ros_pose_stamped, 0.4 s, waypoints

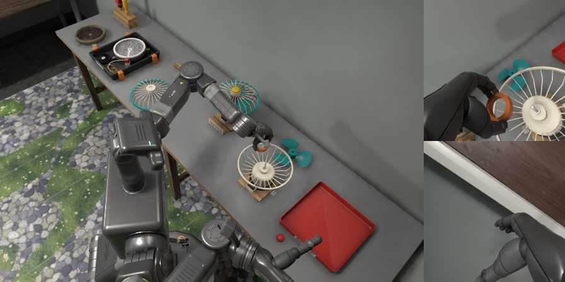R 399 -348 678, 99 3 12, 3 -100 2, 96, tips 15 -12 123, 21 106 124, 4 106 125, -13 107 122, -28 104 102. L 476 274 231, 4 1 -100, -84 -54 -4, 49, tips 15 -13 124, 24 -77 125, 6 -77 125, -10 -43 56, -22 -42 51. Base. Camera 155 -478 1298, 9 59 -80, 99 -13 1
right_pose: {position: {x: 0.3987, y: -0.3479, z: 0.6775}, orientation: {x: -0.662, y: -0.019, z: -0.749, w: 0.003}}
right_gripper: {position: 0.0960}
right_thumb: {thumb_x: 0.0149, thumb_y: -0.0121, thumb_z: 0.1231}
right_index: {index_x: 0.0211, index_y: 0.1056, index_z: 0.1242}
right_middle: {middle_x: 0.0039, middle_y: 0.1063, middle_z: 0.1253}
right_ring: {ring_x: -0.0125, ring_y: 0.1067, ring_z: 0.1216}
right_little: {little_x: -0.0281, little_y: 0.1044, little_z: 0.1022}
left_pose: {position: {x: 0.4764, y: 0.2742, z: 0.2308}, orientation: {x: -0.876, y: 0.481, z: -0.015, w: 0.012}}
left_gripper: {position: 0.0490}
left_thumb: {thumb_x: 0.0153, thumb_y: -0.0128, thumb_z: 0.1242}
left_index: {index_x: 0.0237, index_y: -0.0770, index_z: 0.1252}
left_middle: {middle_x: 0.0063, middle_y: -0.0766, middle_z: 0.1253}
left_ring: {ring_x: -0.0100, ring_y: -0.0432, ring_z: 0.0556}
left_little: {little_x: -0.0217, little_y: -0.0416, little_z: 0.0507}
base: {forward: 0.0000, left: 0.0000, turn_left: 0.000}

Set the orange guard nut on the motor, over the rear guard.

right_pose: {position: {x: 0.3996, y: -0.3489, z: 0.6770}, orientation: {x: -0.663, y: -0.019, z: -0.748, w: 0.004}}
right_thumb: {thumb_x: 0.0149, thumb_y: -0.0120, thumb_z: 0.1231}
left_pose: {position: {x: 0.4944, y: 0.2194, z: 0.2020}, orientation: {x: -0.884, y: 0.467, z: 0.001, w: 0.000}}
left_gripper: {position: 0.0343}
left_thumb: {thumb_x: 0.0162, thumb_y: -0.0356, thumb_z: 0.1203}
left_index: {index_x: 0.0225, index_y: -0.0647, index_z: 0.1233}
left_middle: {middle_x: 0.0060, middle_y: -0.0643, middle_z: 0.1223}
left_ring: {ring_x: -0.0101, ring_y: -0.0434, ring_z: 0.0554}
left_little: {little_x: -0.0210, little_y: -0.0408, little_z: 0.0513}
base: {forward: -0.0002, left: 0.0001, turn_left: 0.000}
